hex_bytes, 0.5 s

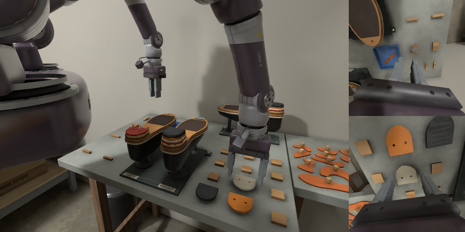R 193 323 435, -1 100 0, -90 -1 44, 69. L -87 170 805, 0 100 0, -72 0 70, 24. Base. Camera 359, 0 32 95, 100 1 0

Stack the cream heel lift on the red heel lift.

7FA7F98A980080080043E800800800800800800BF7800800800
